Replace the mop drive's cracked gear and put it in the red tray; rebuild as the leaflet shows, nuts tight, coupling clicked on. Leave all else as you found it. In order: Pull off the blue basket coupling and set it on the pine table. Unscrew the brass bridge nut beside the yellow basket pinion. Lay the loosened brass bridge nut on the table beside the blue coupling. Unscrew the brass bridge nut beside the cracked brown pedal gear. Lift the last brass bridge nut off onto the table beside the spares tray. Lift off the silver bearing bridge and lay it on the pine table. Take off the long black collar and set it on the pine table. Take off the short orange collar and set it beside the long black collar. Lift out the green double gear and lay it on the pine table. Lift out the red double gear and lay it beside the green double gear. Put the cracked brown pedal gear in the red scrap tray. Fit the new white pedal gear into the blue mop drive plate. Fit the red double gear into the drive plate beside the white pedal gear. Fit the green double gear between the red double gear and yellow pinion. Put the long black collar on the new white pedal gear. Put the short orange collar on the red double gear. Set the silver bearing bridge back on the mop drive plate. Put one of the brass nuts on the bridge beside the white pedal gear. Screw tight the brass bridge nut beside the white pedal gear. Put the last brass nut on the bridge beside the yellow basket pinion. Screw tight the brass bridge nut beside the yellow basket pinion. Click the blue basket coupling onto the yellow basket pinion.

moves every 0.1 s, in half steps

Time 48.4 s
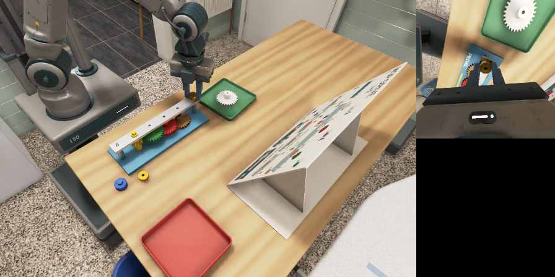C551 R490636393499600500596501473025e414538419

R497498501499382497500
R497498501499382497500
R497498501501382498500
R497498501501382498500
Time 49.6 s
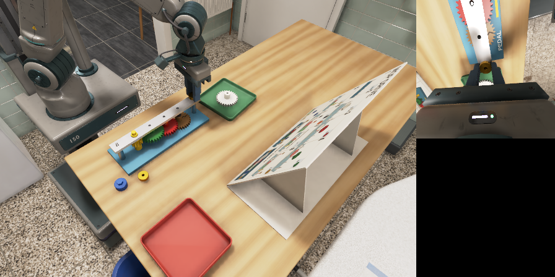C551 R490636394499600500431499573025e412538410

R498498499499382497500
R498496499499382497500
R498496499499382497500
R498496499499382497500
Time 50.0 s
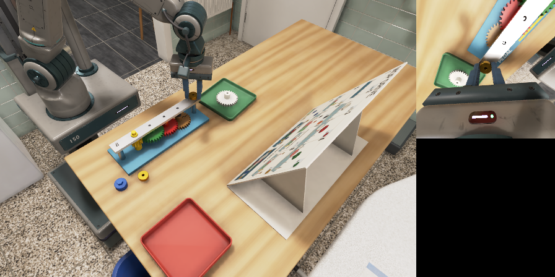C551 R490636394499600500400499498025e411538408

R499496497499382497500
R499496497499382497500
R499496497499382497500
R498496499499390497500
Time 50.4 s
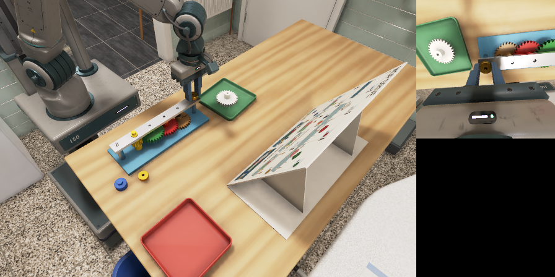C551 R490636394499600500434499425025e411538405

R498496499501428498500
hold
hold
hold
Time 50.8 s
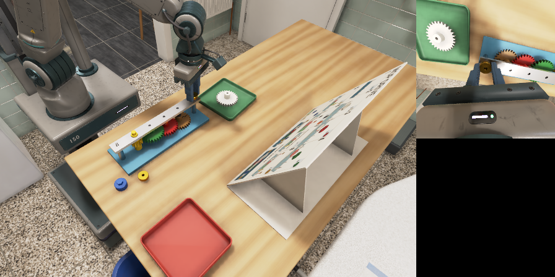C551 R490636394499600500452500412025e411538404

R498498499501500498510
R498498499501500498509
hold
hold
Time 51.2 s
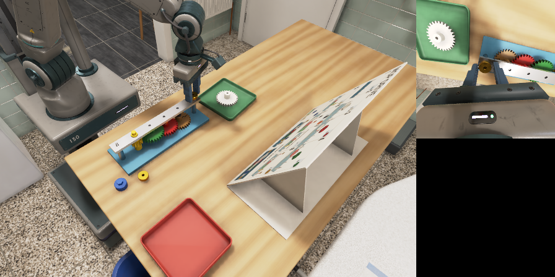C551 R490635393500600500452500412034e410538404

R500500500500526500500
R500498500500572500500
R499498502502606501500
R500500500502618501500e504500518
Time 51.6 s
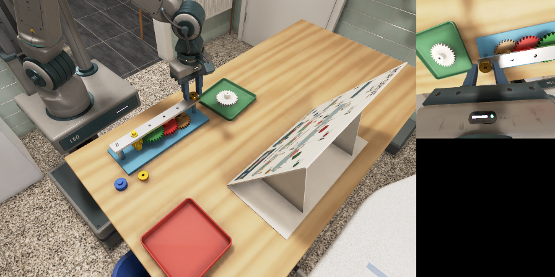C551 R490635394500600500415500448034e410538405

R500500500502620501500
R502500501500620500500
R500500500502620501500
R498500499501620503500
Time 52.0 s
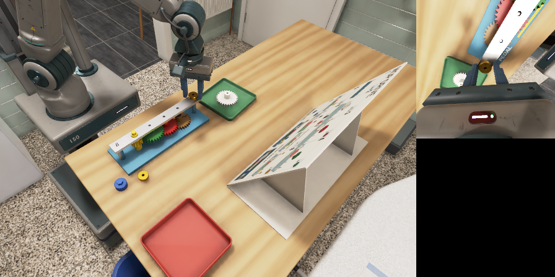C551 R490635394500600500404500530034e411538408

R500500500501620503500
R500500500502620501500
R500500500502620501500
R498500499501620503500
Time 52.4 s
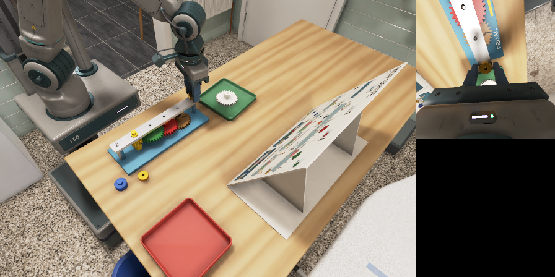C551 R490635394500600500459500591034e411538411

R500500500501618503500e506500519
R500500500500618500500
R500500500500620500500
R500500500502620501500
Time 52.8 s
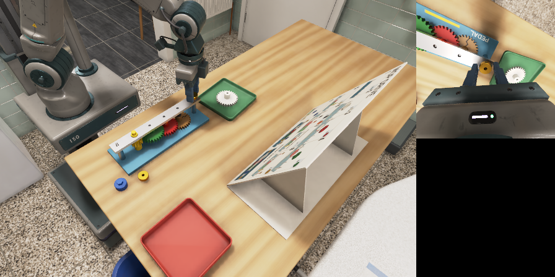C551 R490635394500600500541500591034e412538414

R501500498501620503500
R500500500501620503500
R500500500502620501500
R500500500502620501500
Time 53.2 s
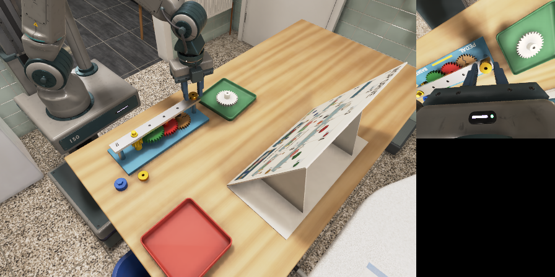C551 R490635393500600500595500530034e413538416

R500500500501620503500
R500502500501620503500e507504523
R500502500499620502500
R500500500499620502500
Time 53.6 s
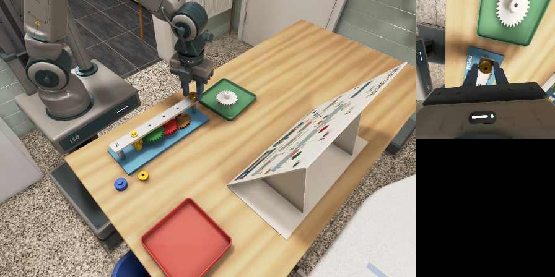C551 R490635394500600500586500448034e414539420

R500498500502620501500
R498500499502618501500
R498500499500594500500
R500502500499550502500
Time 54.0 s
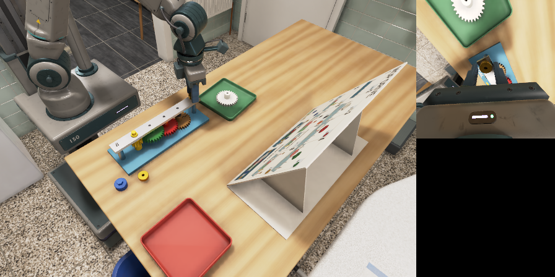C551 R490635393500600500530500404034e415539424

hold
R500500500
hold
hold
R500500500500500500466
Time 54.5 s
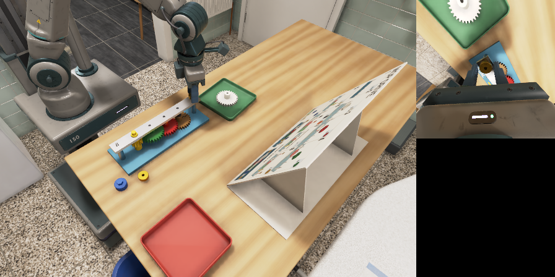C551 R490635394500600500528500404034e416539424

hold
hold
hold
R500500500500492500500
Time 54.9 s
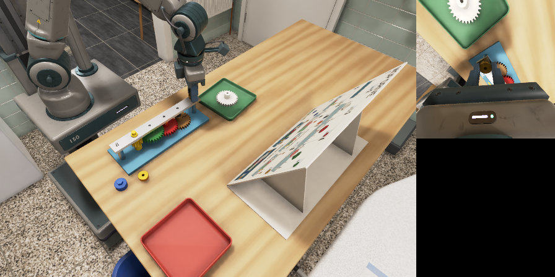C551 R490635393500600500528500404025e416539424

R500498500501452498500
R500498500499408497500
R500498500499384497500
R500498500499380497500
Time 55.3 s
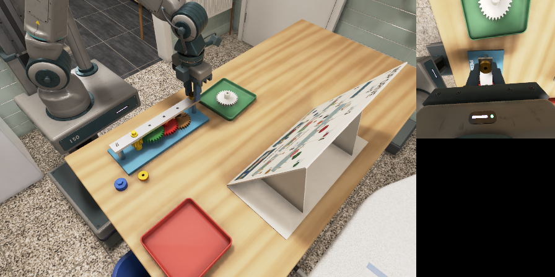C551 R490635393499600500579501439025e415539421

R500498500499378497500
R500498500499378497500
R500498500499380497500
R500498500499380497500
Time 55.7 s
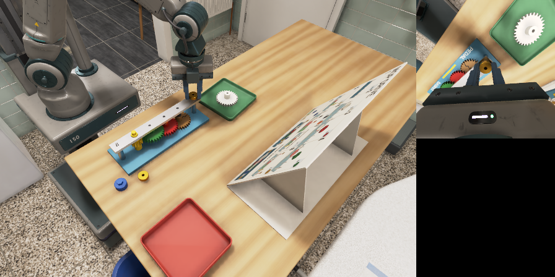C551 R490636393499600500598501519025e414538417

R500498500499378496500
R499498502501378496500
R497496501501378498500
R497496501501380498500
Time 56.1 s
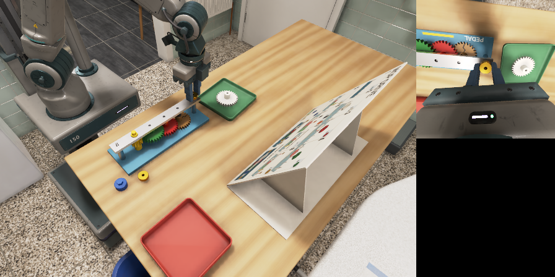C551 R490636393499600500549501587025e413538414

R498496499501380498500
R498496499501380498500e494498494
R498496499499378497500
R498496499499378497500
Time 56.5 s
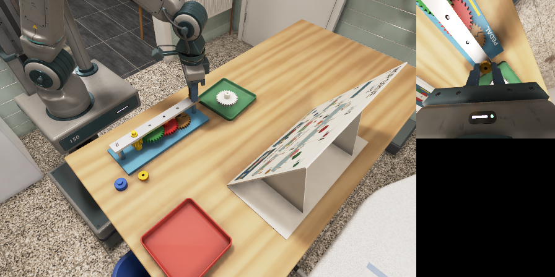C551 R490636394499600500477500597025e412538412

R498496499501380498500
R498496499501380498500
R498496499499380497500
R498496499499378497500
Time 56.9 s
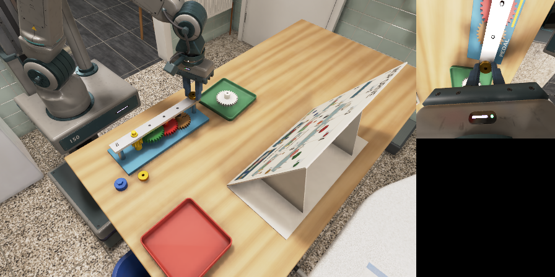C551 R490636394499600500412499547025e412538409

R499496497499378497500
R499496497499378497500
R499496497499380497500
R499496497499380497500
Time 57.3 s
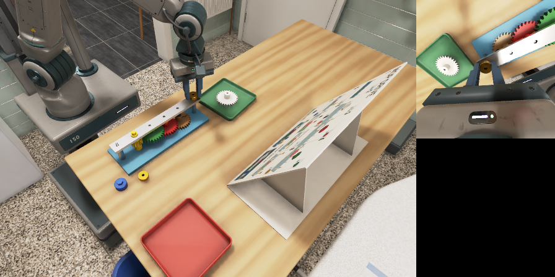C551 R490636394499600500411499454025e411538406

R499496497499380497500
R499496497499386497500
R499496497501426498500
R499496497501470498500
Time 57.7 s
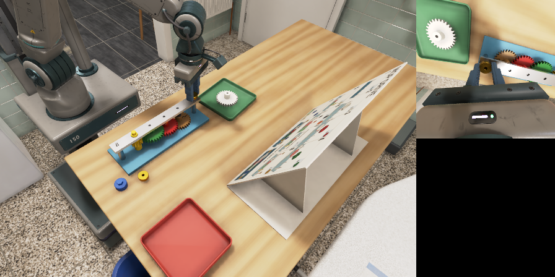C551 R490635394499600500457500410025e410538404

hold
hold
R501496498501502498510
R501496498501502498509
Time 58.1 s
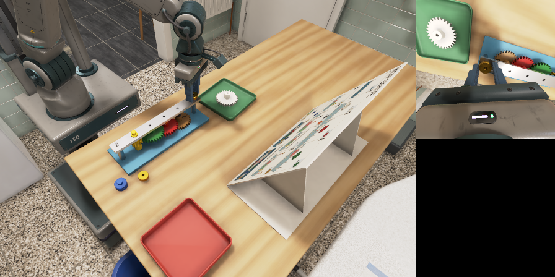C551 R490635394499600500457500410030e410538404

hold
R499500502
R499502502500508500500
R499500502500546500500
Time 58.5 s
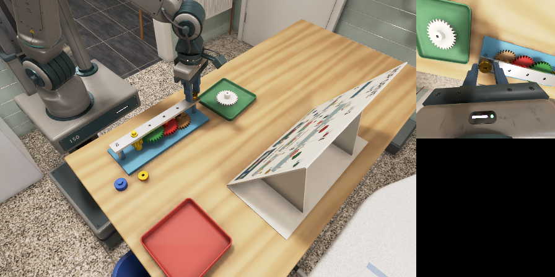C551 R490635393500600500453500412034e410538404

R500500500502590501500
R500500500502614501500
R500500500500620500500e504498520
R500500500500620500500
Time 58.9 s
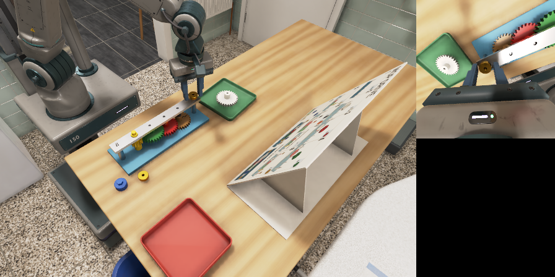C551 R490635393500600500404500472034e411538406

R500498500502620501500
R499500497502620501500
R500500500501620503500
R499500502501620503500
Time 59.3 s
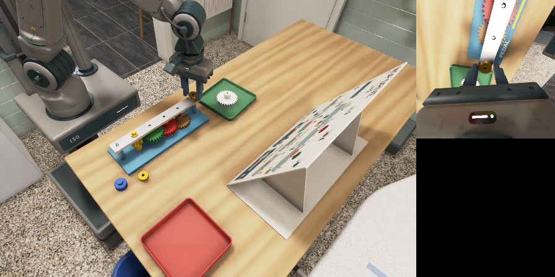C551 R490635394500600500415500553034e411538409

R500500500502620501500
R498500499500620500500
R500500500500620500500
R500500500501620503500e506502519
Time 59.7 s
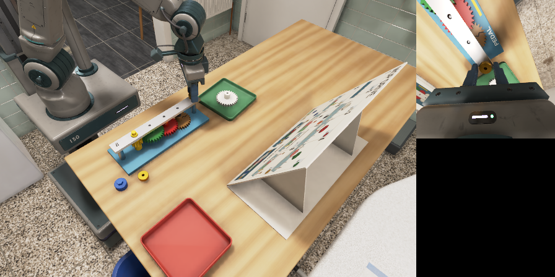C551 R490635393500600500484500599034e411537411

R500500500502620501500
R500500500502618501500
R500500500502618501500
R501500498501620503500
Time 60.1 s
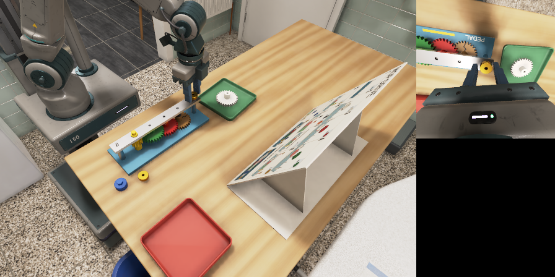C551 R490635393500600500563500578034e412538415

R500500500501620503500
R500500500502620501500
R500500500502620501500
R500500500501620503500e506502521
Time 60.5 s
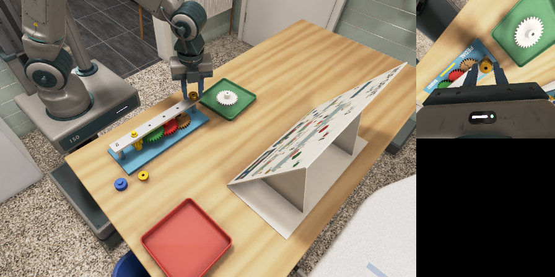C551 R490635393500600500600500504034e413538417

R500500500501620503500
R499500502499620502500
R498500499499620502500
R500502500502618501500
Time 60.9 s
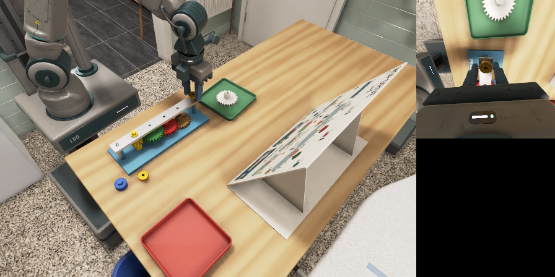C551 R490635393500600500569500428034e414539421

R500502500502612501500
R500500500500574500500
hold
R500500500500504500500
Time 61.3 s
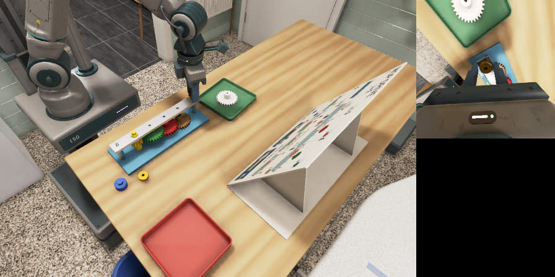C551 R490635394500600500533500406034e415539423

hold
R500500500500500500466
hold
hold
hold
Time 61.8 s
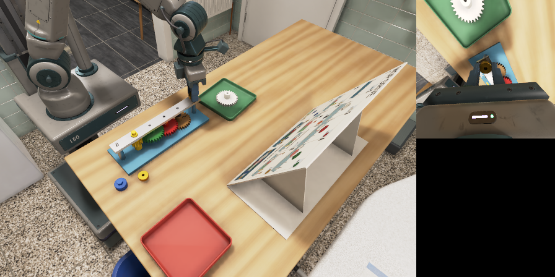C551 R490635393500600500533500406025e415539423

R500500500500492500500
R500498500500452500500
R500498500500410500500
R500498500499386497500
